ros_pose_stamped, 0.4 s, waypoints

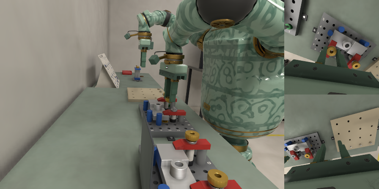R 421 -200 188, 0 0 -100, 0 -100 0, 40. L 348 100 102, 0 0 -100, 26 -97 0, 29. Base. Camera 514 703 269, -10 -96 -25, -99 9 6
right_pose: {position: {x: 0.4213, y: -0.2003, z: 0.1876}, orientation: {x: 1.000, y: -0.002, z: 0.000, w: 0.002}}
right_gripper: {position: 0.0399}
left_pose: {position: {x: 0.3484, y: 0.1002, z: 0.1024}, orientation: {x: 0.991, y: 0.131, z: 0.000, w: 0.001}}
left_gripper: {position: 0.0289}
base: {forward: 0.0000, left: 0.0000, turn_left: 0.000}

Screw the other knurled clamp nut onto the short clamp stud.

right_pose: {position: {x: 0.4216, y: -0.2002, z: 0.1875}, orientation: {x: 1.000, y: -0.001, z: 0.000, w: 0.002}}
left_pose: {position: {x: 0.3261, y: 0.0974, z: 0.0898}, orientation: {x: 0.991, y: 0.131, z: -0.004, w: 0.000}}
left_gripper: {position: 0.0000}
base: {forward: 0.0001, left: -0.0002, turn_left: 0.000}
